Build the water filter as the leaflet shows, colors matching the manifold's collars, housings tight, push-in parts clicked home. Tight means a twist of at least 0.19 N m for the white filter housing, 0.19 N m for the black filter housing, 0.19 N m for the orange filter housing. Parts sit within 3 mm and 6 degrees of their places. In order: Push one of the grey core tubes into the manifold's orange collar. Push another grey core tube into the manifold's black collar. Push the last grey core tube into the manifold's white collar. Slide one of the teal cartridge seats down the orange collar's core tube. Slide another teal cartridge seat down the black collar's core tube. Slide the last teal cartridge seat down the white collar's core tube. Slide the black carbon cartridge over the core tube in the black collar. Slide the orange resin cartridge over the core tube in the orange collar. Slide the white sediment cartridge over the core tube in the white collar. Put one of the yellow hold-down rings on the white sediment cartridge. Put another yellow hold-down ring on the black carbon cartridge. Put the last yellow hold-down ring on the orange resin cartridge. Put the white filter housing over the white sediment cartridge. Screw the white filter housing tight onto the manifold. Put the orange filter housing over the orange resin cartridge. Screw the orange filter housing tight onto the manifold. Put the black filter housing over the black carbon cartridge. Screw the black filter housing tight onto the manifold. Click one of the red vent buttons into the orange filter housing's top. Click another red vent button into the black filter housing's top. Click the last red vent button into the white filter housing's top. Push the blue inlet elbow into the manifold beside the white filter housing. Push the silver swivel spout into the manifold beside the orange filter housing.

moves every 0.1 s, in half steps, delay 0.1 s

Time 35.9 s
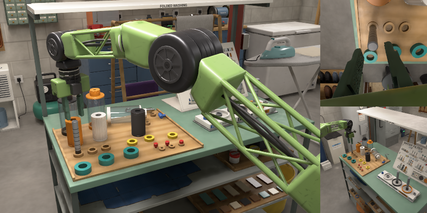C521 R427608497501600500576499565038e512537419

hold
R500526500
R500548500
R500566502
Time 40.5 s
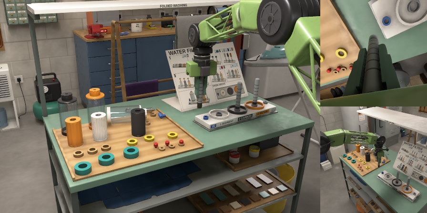C521 R542610555500600500596500527019e577519448

R589532559500510498500
R584532555500510498500
R561534540502508500500
R537538524
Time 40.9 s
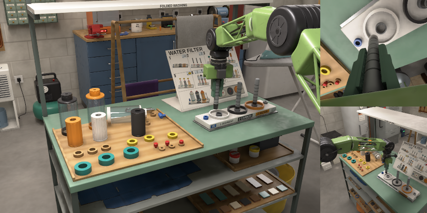C521 R561619568500600500598500520019e588529459

R515522510
hold
hold
hold
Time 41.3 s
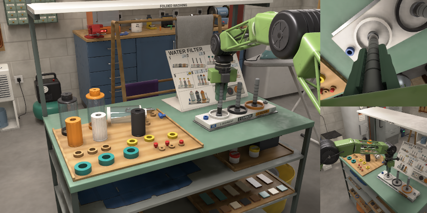C521 R563621569500600500598500519019e589531460

R500502500
R500506498
R498510498
R498510500
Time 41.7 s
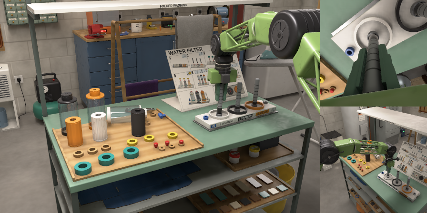C521 R563622569500600500598500519019e589531460

R500510500
R502510500
R500510500
R500512500
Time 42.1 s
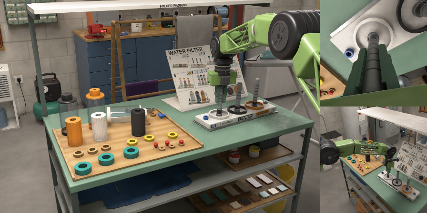C521 R563624569500600500598500519019e589531460

R500512500
R500510500
R500512500
R500516500
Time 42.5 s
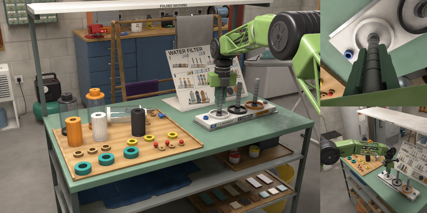C521 R563625569500600501598500519019e589532461

R500520500
R500500500
hold
R500500500
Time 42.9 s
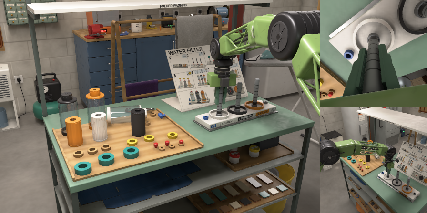C521 R563626569500600500598500520019e589532461

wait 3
R500496500
R500492500
hold
hold
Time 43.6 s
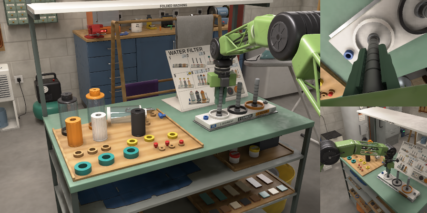C521 R563626569500600500598500519019e589532461

hold
R500496500500500500510
R500498500500500500513
R500502500
hold
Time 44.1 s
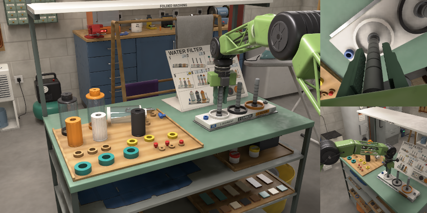C521 R563625569500600500598500520032e589532461

hold
R500496500
R500476500
R500452500
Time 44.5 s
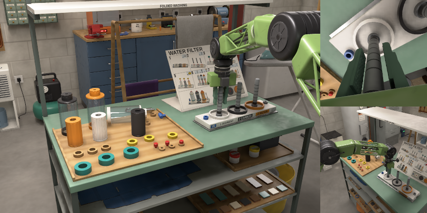C521 R563624569500600500598500520032e589531460

R502434500
R500430500
R500426500
R499430494500500500540
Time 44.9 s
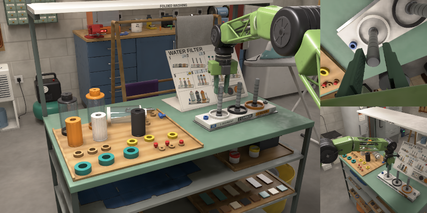C521 R563609569500600500598500520032e589528458

R500458462500498500500
R491488431502494500500
R456504430508486503500
R418516448515476504500
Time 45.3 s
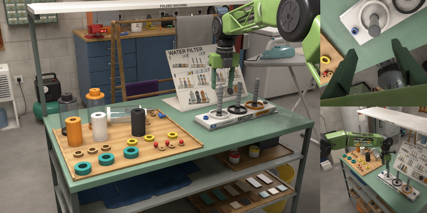C521 R559604558499600503597500525072e589514448

R395520463517472504500
R394514471515472504500
R412512481513478505500
R434510489509484505500
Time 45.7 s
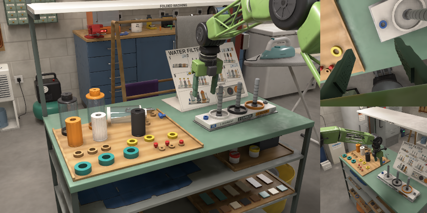C521 R540607552495599512591500541072e581509441

R465504494504490504500
hold
hold
hold
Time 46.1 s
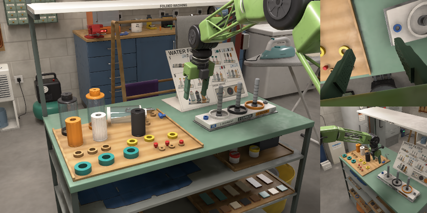C521 R534608551492599515588500547072e577509439

hold
B499500499
B491500491
B477501478
B464501466
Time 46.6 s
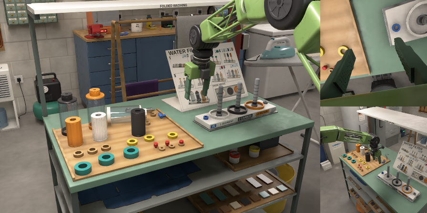C521 R536609551493599515589500546072e579509439

B459500463
B465499468
B480499481
hold
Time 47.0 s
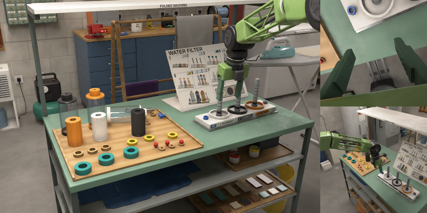C521 R568608545494599516593500537072e599509429

hold
hold
hold
hold
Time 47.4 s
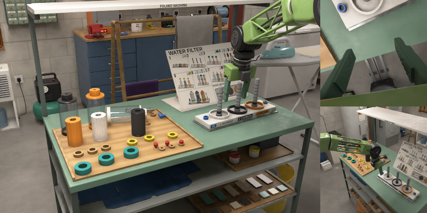C521 R571608545494599516593500536072e601509428

R496500498
R475506489504494502500
R449512477508486503500
R424516464511480505500
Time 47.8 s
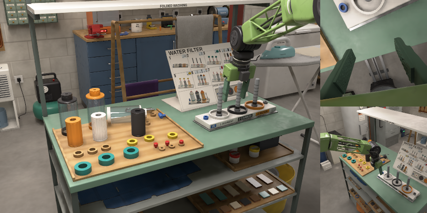C521 R569609544493598517593500537072e600508428

R409520455513476507500
R400524450513474509500
R398522451513474509500
R398522451513474509500
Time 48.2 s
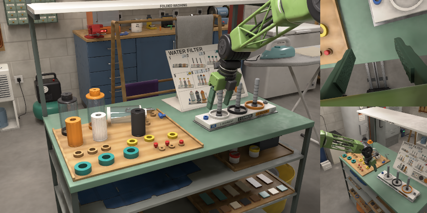C521 R551613535485596524585500552072e593503421

R396522451513472511500
R398522451511472511500
R398522449511474513500
R396522449511474513500
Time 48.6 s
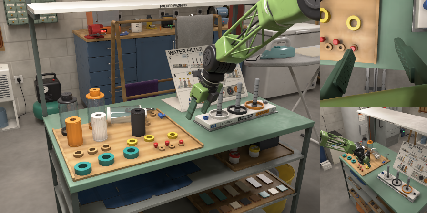C521 R526619523472592529571500570072e582500414

R398520449509474513500
R396522449509474513500
R396520447509472513500
R396520447508472515500
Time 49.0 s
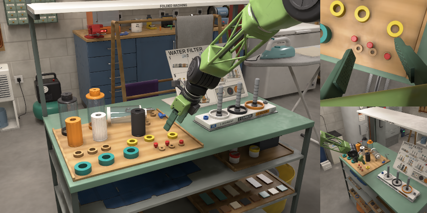C521 R504623512458586529557499582072e573501410

R398522447508474515500
R400524446506474515500
R404522450506474515500
R424526466503482512500
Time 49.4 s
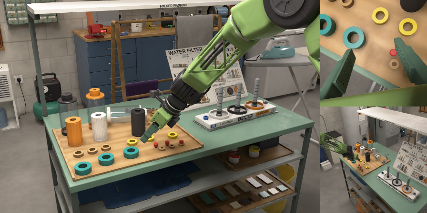C521 R485627502446581525542500591072e566504409

R450530481503490508500
R475522493500494504500
hold
hold
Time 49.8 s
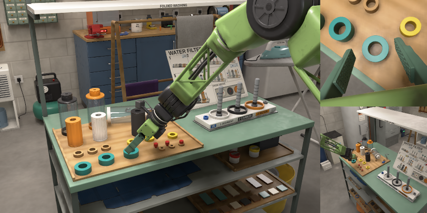C521 R473633497440577521533500595072e560509410

hold
R494514505
R489526507
R489532507
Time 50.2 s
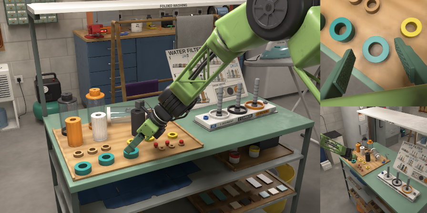C521 R472634497439577521532500595072e559511412

R492524503
R496512500
R498506500
hold
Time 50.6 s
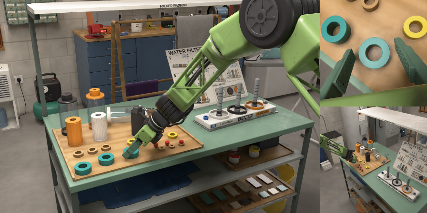C521 R471639498439577521532500595072e557513413

R500500500500500500470
hold
hold
hold
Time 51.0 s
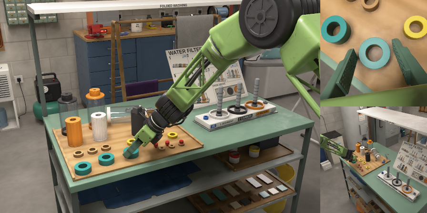C521 R471639498439577521532500595057e557513413

hold
hold
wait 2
R500490500
R504478504
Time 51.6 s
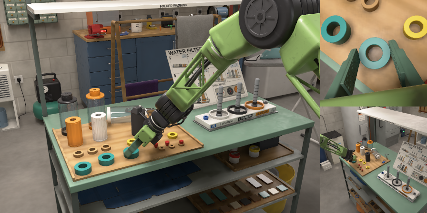C521 R471639498439577521532500595052e557513413

R528464519500504500500
R556456536500510500500
R578454550500512500500
R587458557500514500500
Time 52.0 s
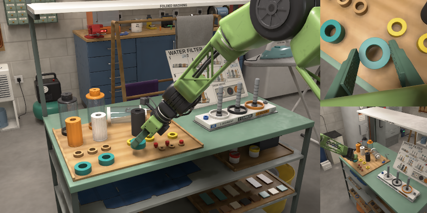C521 R481630504440577524538500593052e565508413

R591462561500516500500
R593462560500516500500
R593464560500514500500
R593462560500514500500
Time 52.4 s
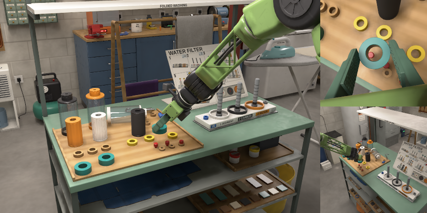C521 R501622517443577530548501588052e577504415

R591460561500516500500
R591462561500516498500
R593464560500516498500
R593462559502516500500
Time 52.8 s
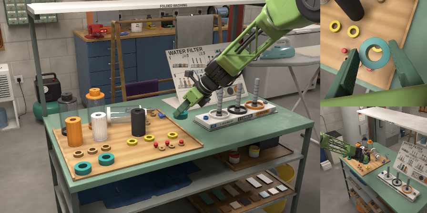C521 R521613530448577536557500582052e588501417

R593460559502516500500
R591462559500514500500
R591462561500514500500
R593464562500516500500
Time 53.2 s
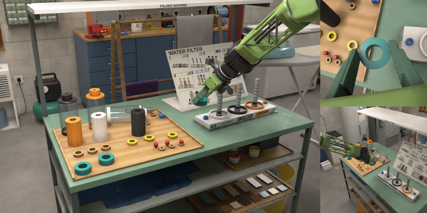C521 R540605543452577542566500575052e599500420

R593464562500516500500
R593468564502516500500
R592472567502516500500
R590476567500516500500
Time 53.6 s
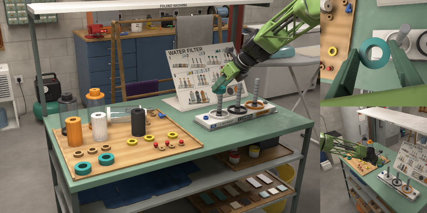C521 R558599555456577547573500568052e606501422

R590482571500514500500
R590486573502514500500
R588488575502516500500
R587492577500516500500
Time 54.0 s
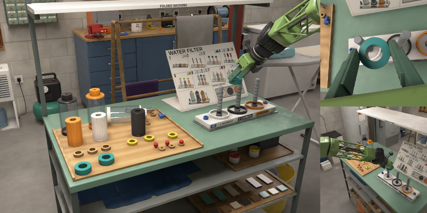C521 R579594572462577552581500559052e617508431

R587498579500516500500
R587500579502516500500
R585500579502516500500
R580504576502514500500
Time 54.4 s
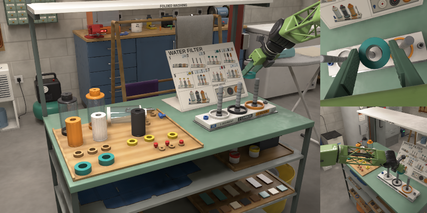C521 R596594587468577555586500550052e623517439

R560516558502510500500
R538524534502508500500
R516518516
hold
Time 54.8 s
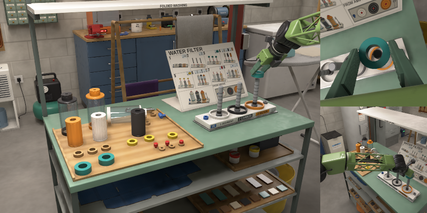C521 R607597598472577558590500544051e628528447

hold
hold
hold
R500510498
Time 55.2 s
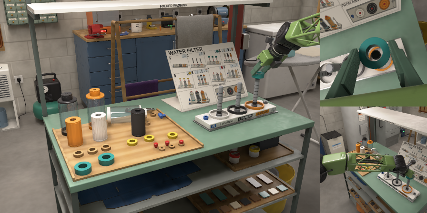C521 R607598598472576558590500544051e628529447

R500522498498500500500
R500538498
R500550500
R502562500
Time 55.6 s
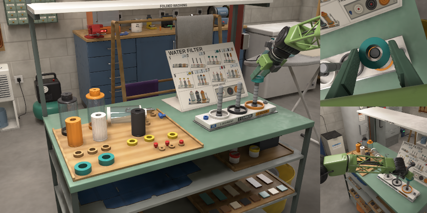C521 R607605598472577557590500544051e628531449

R502576500
R500582500
R500580500
R500568500
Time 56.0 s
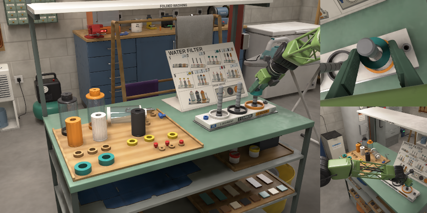C521 R607622598472577557590500544051e628536452

R500556500
R500534500
hold
hold
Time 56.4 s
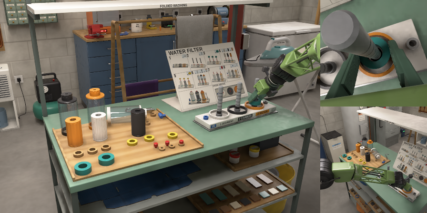C521 R608630598472577557590500544051e628539454

hold
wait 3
R498498500
hold
hold
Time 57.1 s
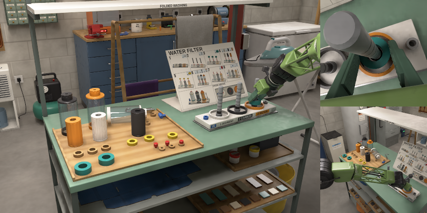C521 R607629598472577557590500544051e628539454

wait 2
R502506500
R502510500
R502512500
R500510500
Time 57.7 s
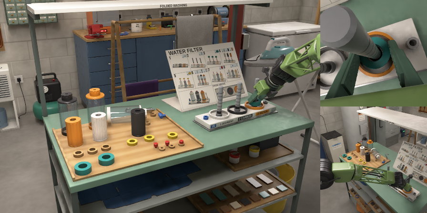C521 R608631598472577557590500544051e628540454

R500510500
R500508500
hold
R500502500
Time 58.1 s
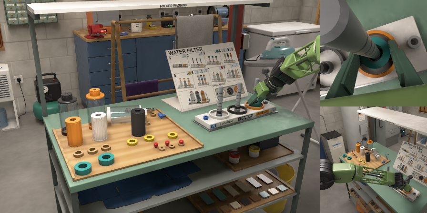C521 R608632598472577557590500544051e628541454

hold
hold
R500500500500500500511
hold
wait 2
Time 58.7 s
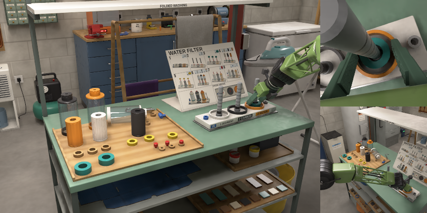C521 R608633598472577557590500544062e628541454

R500488500
R500466500
R500440500
R500426500
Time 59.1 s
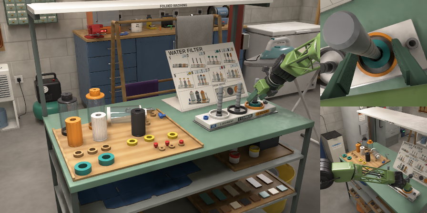C521 R607628598472577557590500544062e628539454

R500420500
R500420500
R500416502
R500416500
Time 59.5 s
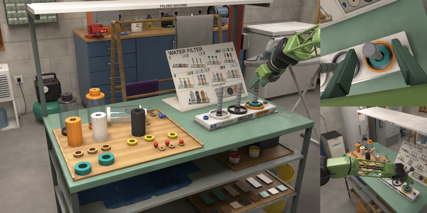C521 R608611598472577557590500544062e628533450

R494438481500498500510
R486472445500496500500
R465498421500492500500
R443514416500488500500
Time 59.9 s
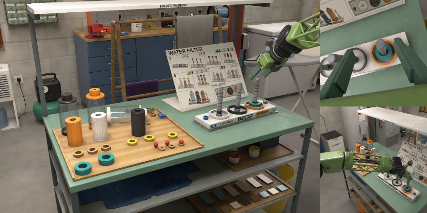C521 R605600590471577557589500545072e628524444

R423522422500484500500
R414520427500482500500
R412520431498482498500
R410520431498482500500
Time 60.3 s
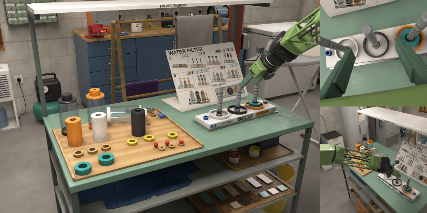C521 R587605572464577553582500557072e620510433

R410518431498482500500
R410518433498482500500
R408518433500480500500
R408518433500480500500
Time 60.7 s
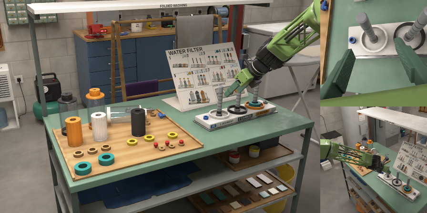C521 R570608559458577548575500566072e614506429

R408518433498482500500
R410518433498482500500
R410518433500480500500
R410518433500480500500
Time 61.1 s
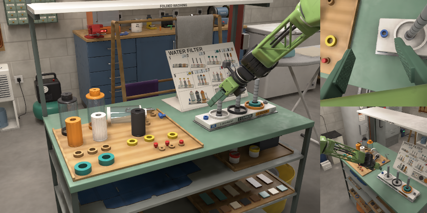C521 R548613543451577541564500577072e602502422

R410520433498482500500
R410520431498482500500
R410518433500482500500
R408516433500482500500
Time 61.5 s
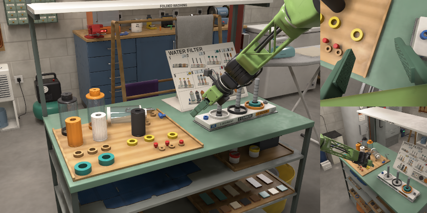C521 R531616530447577535554500584072e595501419

R409516435500482502500
R409518435500480502500
R407518438498480500500
R405518440498482500500
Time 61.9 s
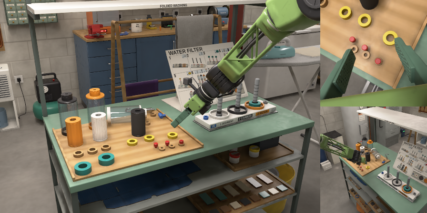C521 R511620516442577528543500591072e585501415

R405516442500482500500
R406516444500482500500
R402516446500480500500
R400518448500480500500
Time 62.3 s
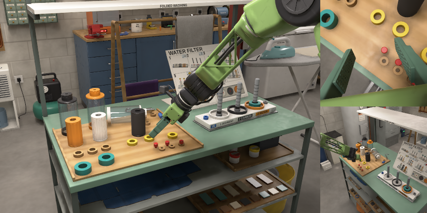C521 R491624504439577519530500595072e574503412

R400516450500482500500
R402514450500482502500
R402516450500482502500
R402518452498482500500
